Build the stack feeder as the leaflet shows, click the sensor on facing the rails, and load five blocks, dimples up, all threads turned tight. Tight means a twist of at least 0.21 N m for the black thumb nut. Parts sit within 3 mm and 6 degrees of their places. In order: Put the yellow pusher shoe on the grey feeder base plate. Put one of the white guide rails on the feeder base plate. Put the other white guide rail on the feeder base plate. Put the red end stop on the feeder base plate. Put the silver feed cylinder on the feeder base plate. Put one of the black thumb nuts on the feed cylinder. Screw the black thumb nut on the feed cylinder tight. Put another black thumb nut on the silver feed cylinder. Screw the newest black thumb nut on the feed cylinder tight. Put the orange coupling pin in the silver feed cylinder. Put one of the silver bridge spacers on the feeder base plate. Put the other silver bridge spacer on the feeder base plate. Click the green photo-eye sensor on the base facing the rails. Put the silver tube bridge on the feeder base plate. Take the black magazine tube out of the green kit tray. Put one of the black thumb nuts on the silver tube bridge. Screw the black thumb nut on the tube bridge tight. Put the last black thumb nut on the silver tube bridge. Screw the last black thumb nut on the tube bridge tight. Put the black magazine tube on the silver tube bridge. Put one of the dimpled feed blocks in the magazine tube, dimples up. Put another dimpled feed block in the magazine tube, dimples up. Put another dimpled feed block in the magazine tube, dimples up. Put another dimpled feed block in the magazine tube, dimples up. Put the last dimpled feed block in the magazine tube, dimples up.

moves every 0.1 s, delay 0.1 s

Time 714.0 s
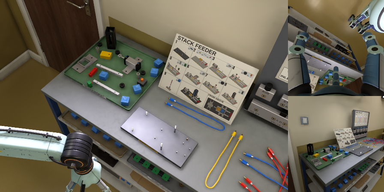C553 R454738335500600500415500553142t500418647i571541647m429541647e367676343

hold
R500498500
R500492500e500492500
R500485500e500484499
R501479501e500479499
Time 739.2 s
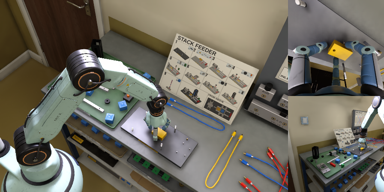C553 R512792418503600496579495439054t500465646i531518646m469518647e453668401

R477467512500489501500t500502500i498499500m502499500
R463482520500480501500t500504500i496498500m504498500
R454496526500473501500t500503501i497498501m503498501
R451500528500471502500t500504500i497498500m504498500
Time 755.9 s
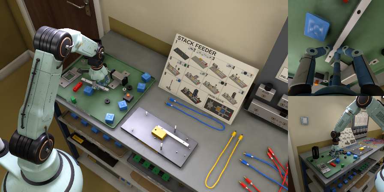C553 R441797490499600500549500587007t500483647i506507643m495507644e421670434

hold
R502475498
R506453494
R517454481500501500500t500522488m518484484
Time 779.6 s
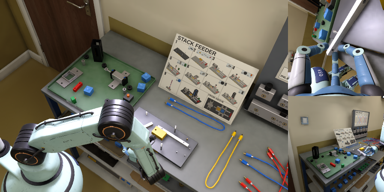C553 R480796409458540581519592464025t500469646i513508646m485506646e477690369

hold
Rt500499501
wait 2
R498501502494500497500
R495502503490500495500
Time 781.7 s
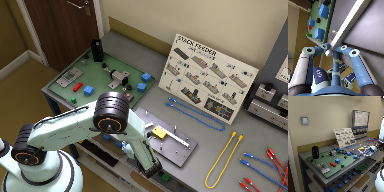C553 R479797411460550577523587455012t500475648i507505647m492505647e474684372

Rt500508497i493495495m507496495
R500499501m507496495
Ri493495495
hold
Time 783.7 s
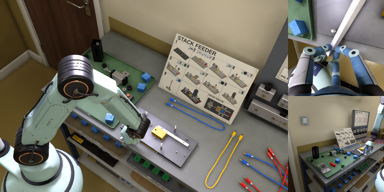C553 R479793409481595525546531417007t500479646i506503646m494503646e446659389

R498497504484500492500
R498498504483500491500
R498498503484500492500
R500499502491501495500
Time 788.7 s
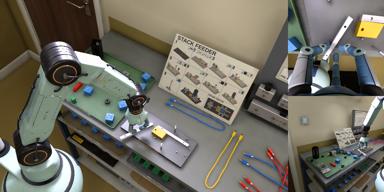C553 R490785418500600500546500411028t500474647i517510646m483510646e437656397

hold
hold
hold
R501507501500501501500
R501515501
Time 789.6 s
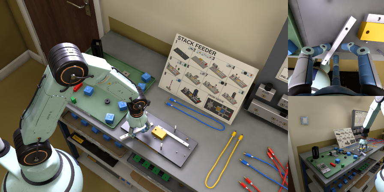C553 R490793418499600500546501411034t500475647i522513646m479513646e443660399

hold
R500501500
hold
hold
Rt500505500i496498500m503498500
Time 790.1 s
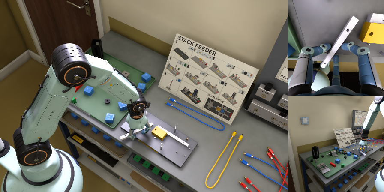C553 R490794418499600500546501411034t500475647i521513646m479513646e443661400

hold
Rt500505500i496498500m503498500
Rt500505500i496497500m504498500
Rt500505500i496497500m503498500
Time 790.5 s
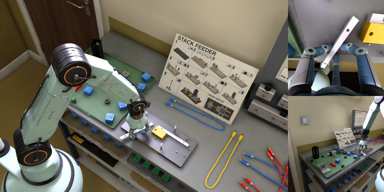C553 R490794418499600500546501411025t500480647i518511646m481511646e443661400

Rt500505500i496497500m504498500
Rt500500499i501500500m504497500
Rt500500499i501500500m504497500
Rm505497499
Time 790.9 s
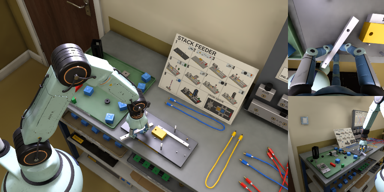C553 R490794418499600500546501411021t500481647i516510647m485509647e443660400

Rm505497500
Rm502498500
Rt500506498i493496497m505496497
Rt500511495i487493493m510492493
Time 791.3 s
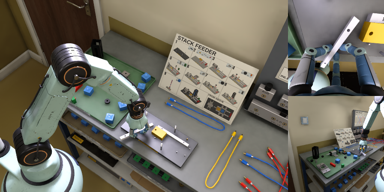C553 R490794418499600500546501411019t500481647i516510647m488508647e443660400

Rt500515493i484490491m515490490
Rt500513494
Rt500514493m509491493
Rm508491494
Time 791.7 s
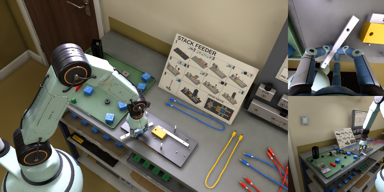C553 R490794418499600500546501411008t500482646i507507643m494507643e443661400

hold
hold
R503475499500508500500
R508454495500516500500
R520458487499526500500
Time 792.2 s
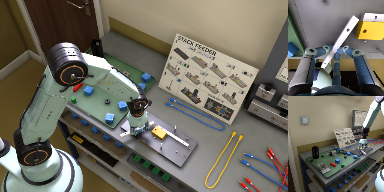C553 R492784417500600501535501406008t500482646i507507643m494507644e438656396

R534474480499535500500
R543489476500539500500
R546497473500539500500
R544504474500538500500
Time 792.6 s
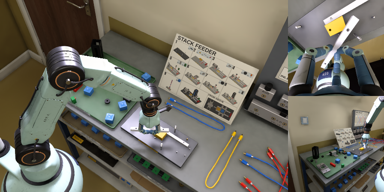C553 R509777407499600500479500402008t500482646i507507643m494507644e444659392

R540511476499537500500
R526522484499528500500
R513528493500517499500
R504520498500508499500
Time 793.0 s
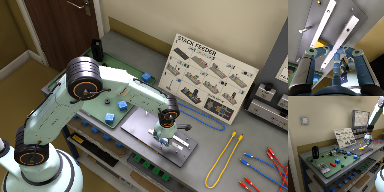C553 R521786400499600500441500420008t500482646i507507643m494507644e456667390

hold
R499500500500500499500
hold
hold
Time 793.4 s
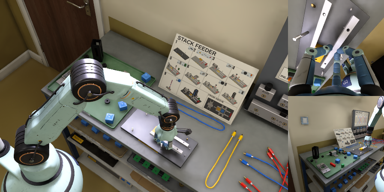C553 R521787400500600500439500421008t500482646i507507643m494507644e456667390

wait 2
R500501500
R500504500501500499500
R499505500
R499505500502500499500
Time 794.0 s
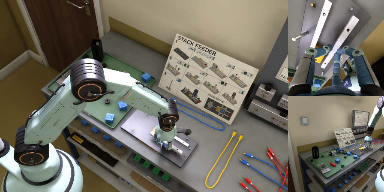C553 R521789400501600501439501421008t500482646i507507643m494507644e456667390

R500505500m507490494
R501506500
R501506501
R501505502
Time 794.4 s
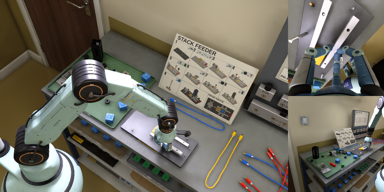C553 R521791400501600502439503421008t500482646i507507643m494507644e458668390

R500505501
R500505500
R499505499
R500499500t500514494m509491494
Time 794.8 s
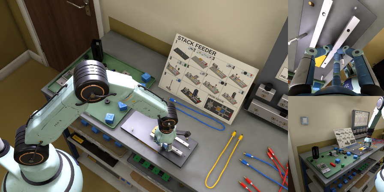C553 R521793400501600503439503421008t500482646i506507643m494507644e459669391

hold
hold
hold
hold
R500500499
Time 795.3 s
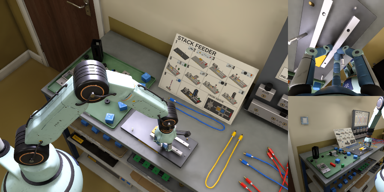C553 R521792400501600502439503421008t500482647i507507643m494507644e458669391

hold
R500501500
R500502501
R499501500500499500500
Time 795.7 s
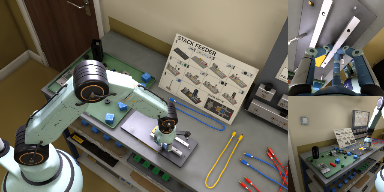C553 R521793400501600503439503421008t500482647i507507643m494507644e458669391

hold
R499500499
R500500498
R501500498
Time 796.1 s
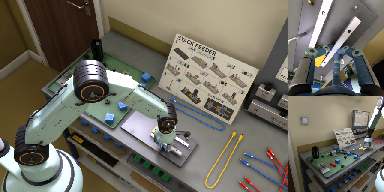C553 R521793400501600503439503420008t500482647i506507643m494507644e458669390

R502500499
R502500500
R502501500
R502501501
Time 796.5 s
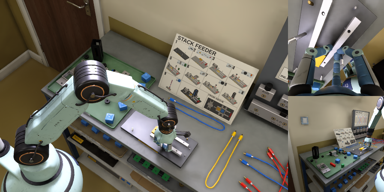C553 R521793400501600503439503420008t500482647i506507643m494507644e458669390

R501500502
hold
R499501501
R498501499
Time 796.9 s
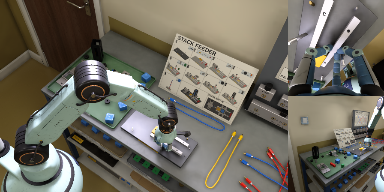C553 R521793400501600503439503420008t500482647i506507643m494507644e458669391

R498500498
R499500497
hold
R501500497
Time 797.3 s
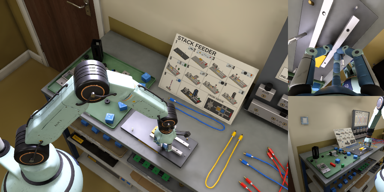C553 R521793400502600503440503420008t500482647i507506643m494506644e458669391

hold
R500500499
R500501500
R500504500
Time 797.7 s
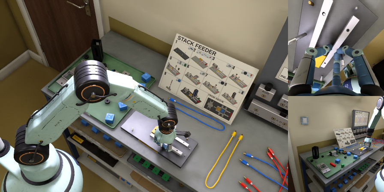C553 R521793400501600503440503420008t500482647i507506643m494506644e459669391

R500505499
R500505499
R499504499
hold
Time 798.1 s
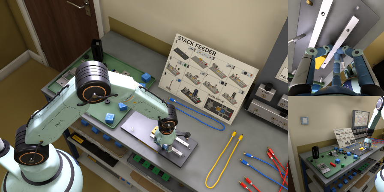C553 R521795400502600503440503420008t500482647i507507643m494507644e459670391

hold
R500500500500500500500
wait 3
Rt500513493i493493495m508492493
Rt500508495i499497498m501496497
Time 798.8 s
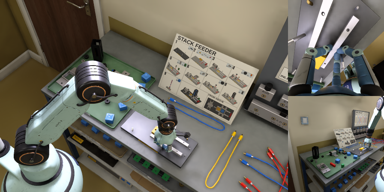C553 R521795400502600503440504420008t500482647i507507643m494507644e459670391

Rt500499498i509502502m491502501
Rt500495500i514505504m486505503
Rt500494500i515505504m485505503
Rt500495501m489504503
Rt500498500m495502501
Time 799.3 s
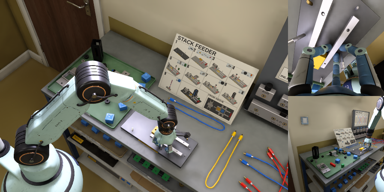C553 R521795400502600503440503420029t500476646i519511646m481511646e459670391

Ri503502501m497501501
Rt500501500
hold
Rm498501501
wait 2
R498478501500498500500t500498500i504503501m495503501
R493457505500494500500
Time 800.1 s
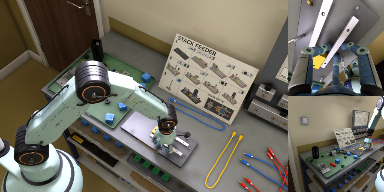C553 R521794400502600503440503420032t500476646i521512646m479512646e459670391

R479458516500488500500t500498500i501501500m499501500
R466473527499483500500i499499499
R459487534499482500500m502499499
R456496536499481501500
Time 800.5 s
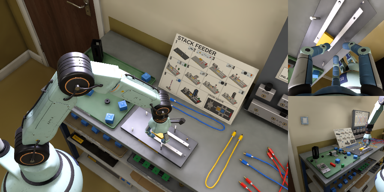C553 R513779407502600503454503411039t500474646i524514647m476514647e446660392

R455499537500481501500
R455500537500482501500
R455500537500481500500
R454500537500481500500
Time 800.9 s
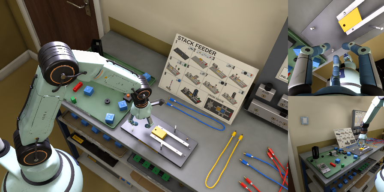C553 R493777423501600502480502402037t500474646i523513646m477513646e434655397

R455500537500481501500
R455500536500481501500
R455501536500482501500
R454500538500481501500
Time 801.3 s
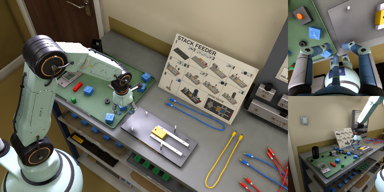C553 R473777439501600501510501400037t500474646i523513646m477513646e425652400

R455500537500481501500
R455500537500482501500
R455500537501482501500
R455500538501481501500
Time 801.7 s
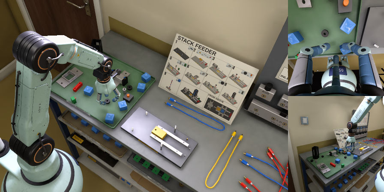C553 R451777457501600500541500409037t500474646i523513646m477513646e416652407

R455500538500481501500
R455500537500481501500
R454501538500481501500
R455501537500482501500
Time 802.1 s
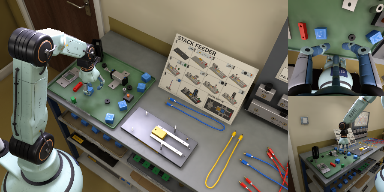C553 R431777473501600500565499424037t500474646i523513646m477513646e411654415

R457506535501482502500
R463513531501483502500
R477522520500488501500
R491526508500494501500
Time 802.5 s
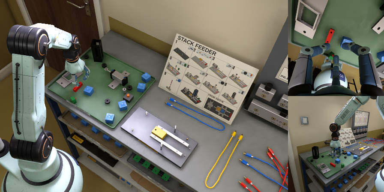C553 R415780487500600500582500442037t500474646i523513646m477513646e407658423

R498517503
R500506500501500500500
R500501500
hold
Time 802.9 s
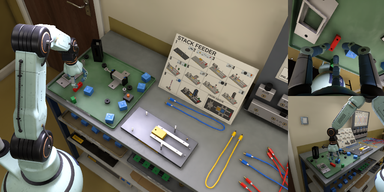C553 R412787489500600500585500447037t500474646i523513646m477513646e406662428

hold
hold
R500507500
R500515499
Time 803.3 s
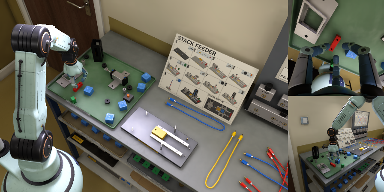C553 R412788489500600500584500446037t500474646i523513646m477513646e406662429

R500518500
R500517500
R500513500
R500509500
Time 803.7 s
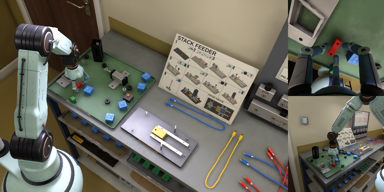C553 R412795489500600500584500446037t500474646i523513646m477513646e407665432

hold
hold
hold
R500500500t500505500i496498500m504498500
hold
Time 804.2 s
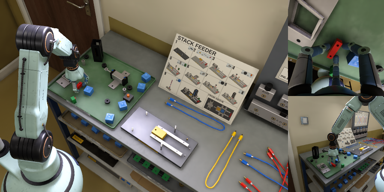C553 R412796489500600500584500446037t500474646i523513646m477513646e407666434

Rt500505500i496498500m504498500
Rt500505500i496498500m504497500
Rt500505500i496498500m504497500
Rt500502500i496498500m504497500
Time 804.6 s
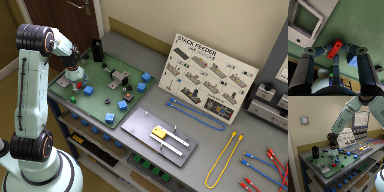C553 R412796489500600500584500446026t500480647i519511646m481511647e407666434

Rt500499500i496497500m500500499
Ri496497500m499500500
Ri495497500
Ri495496499
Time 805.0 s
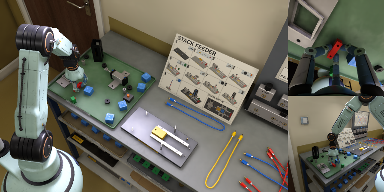C553 R412796489500600500584500446023t500479647i515509647m482510647e407666434

Rt500506498i495496497m506496498
Rt500512495i490493493m512493494
Rt500516493i486491491m516491491
Rt500514493i487491491m513492492
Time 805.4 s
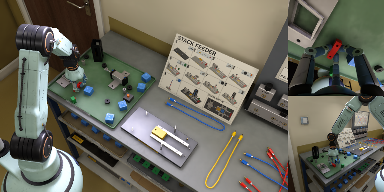C553 R412796489500600500584500446017t500480647i511508646m486509646e407666434

Rt500514494
Ri493491495m506492496
hold
hold
